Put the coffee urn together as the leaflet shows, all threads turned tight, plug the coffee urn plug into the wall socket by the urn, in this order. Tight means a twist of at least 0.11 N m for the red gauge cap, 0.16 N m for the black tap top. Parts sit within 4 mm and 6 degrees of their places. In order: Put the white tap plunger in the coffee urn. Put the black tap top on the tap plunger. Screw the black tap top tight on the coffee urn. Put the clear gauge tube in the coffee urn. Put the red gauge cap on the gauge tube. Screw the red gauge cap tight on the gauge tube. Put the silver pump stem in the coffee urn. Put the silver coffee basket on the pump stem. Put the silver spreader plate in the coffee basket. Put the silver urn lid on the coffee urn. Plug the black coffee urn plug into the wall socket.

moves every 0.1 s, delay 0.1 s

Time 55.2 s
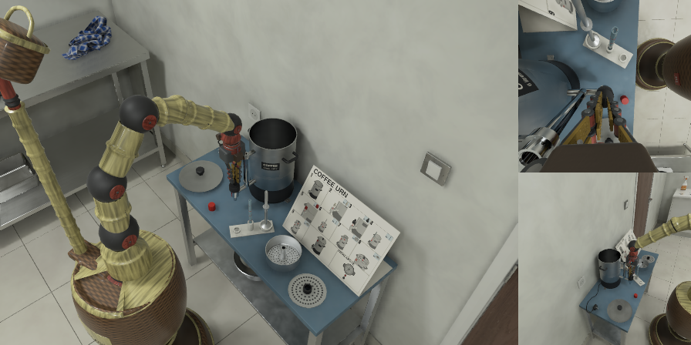C546 R476841572500600500423500436009e415711510

R499497497500515500500
R499497497500510500500
hold
hold
hold
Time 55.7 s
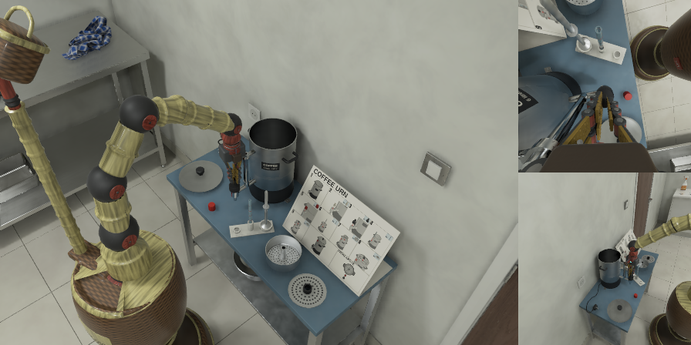C546 R476841572500600500411500454009e415711510

R499497497500509500500
R499497497500516500500
R499497497500515500500
R499497497500510500500
R499497497500505500500
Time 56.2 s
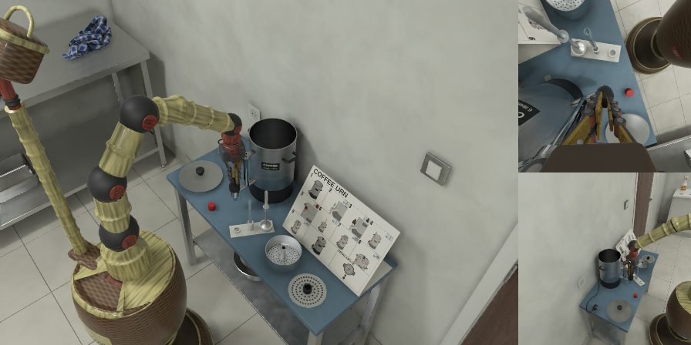C546 R476841572500600500405500469009e415711510

hold
hold
R499497497500508500500
R499497497500516500500
R499497497500516500500
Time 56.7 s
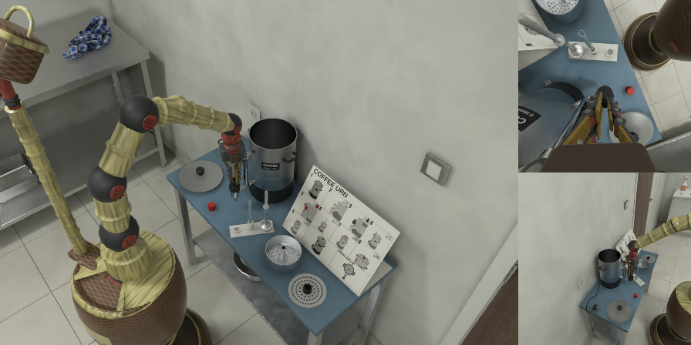C546 R476841572500600500403500477009e415711510

R499497497500510500500
R499497497500505500500
hold
hold
R499497497500508500500
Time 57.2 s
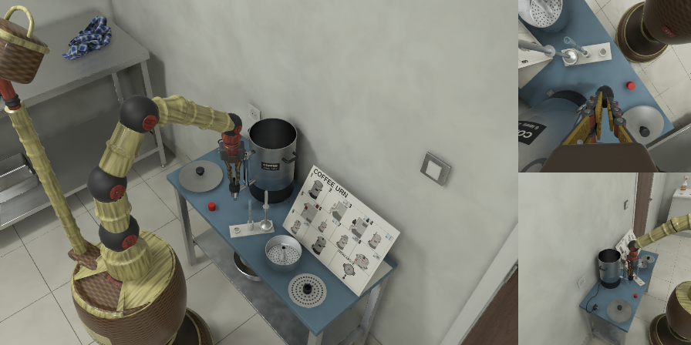C546 R477841572500600500400500494009e415711510

R499497497500516500500
R499497497500515500500
R498497497500510500500
hold
hold
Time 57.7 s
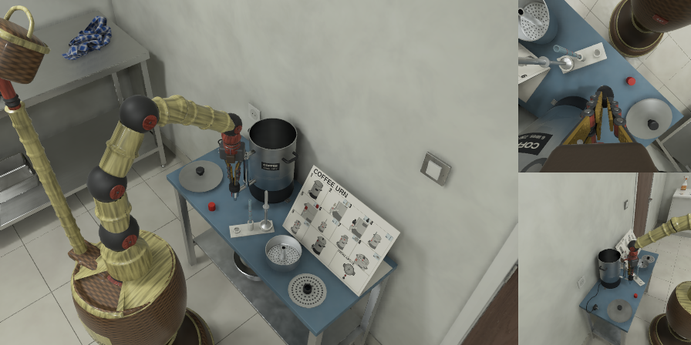C546 R477841572500600500401500513009e415711510

Re505499505
hold
hold
R498497497500509500500
R498497497500517500500
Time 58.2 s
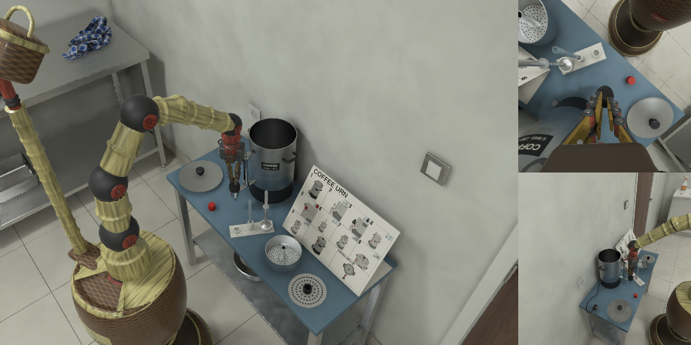C546 R477841572500600500401500514009e415711510

R498497497500515500500
R498497497500509500500
R498497497500505500500
hold
hold
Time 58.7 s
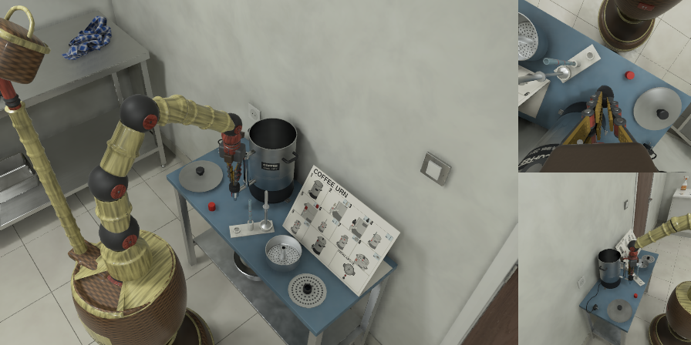C546 R477841572500600500406500535009e415711510

R498497497500508500500
R498497497500516500500
R498497497500515500500
R498497497500510500500
hold
